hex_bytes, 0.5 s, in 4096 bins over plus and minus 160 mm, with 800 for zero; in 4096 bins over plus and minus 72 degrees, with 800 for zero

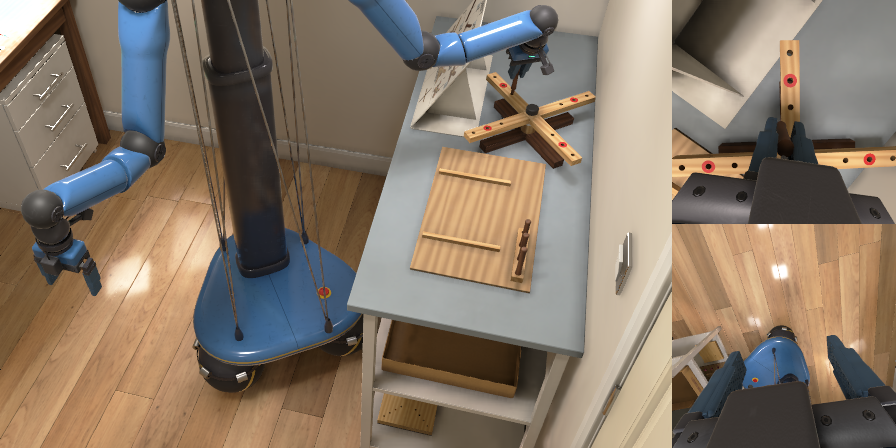R -572 1251 993, 0 100 0, -96 0 29, 94. L 486 1252 1725, -8 94 33, 97 0 23, 17. Base. Camera 2229, -1 73 68, 100 1 0

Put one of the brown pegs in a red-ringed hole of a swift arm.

800800800800800800000AAF82F8878C97F85DCFED800800800
